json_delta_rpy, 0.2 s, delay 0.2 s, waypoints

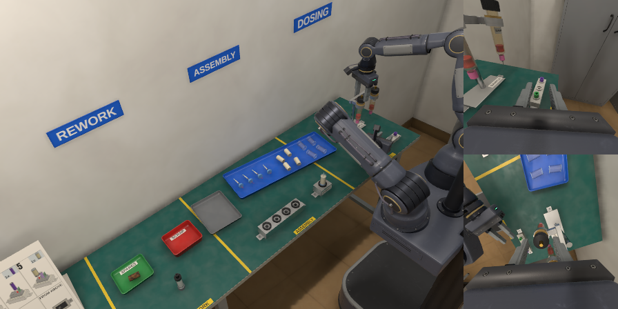R 504 -160 1056, 0 -1 -100, 96 -27 0, 50. L 357 -168 904, 19 -95 -26, -98 -20 0, 34. Base. Camera -254 1050 1985, 62 -40 -67, -61 -78 -10

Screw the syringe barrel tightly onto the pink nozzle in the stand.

{"right": {"position": {"x": -19.6, "y": 0.6, "z": 50.4}, "rotation": {"roll": 0.5, "pitch": 0.1, "yaw": 0.0}}, "left": {"position": {"x": 0.0, "y": 0.0, "z": -0.1}, "rotation": {"roll": 0.3, "pitch": -0.1, "yaw": -0.2}}, "base": {"forward": 0.0, "left": -0.7, "turn_left": 0.0}}
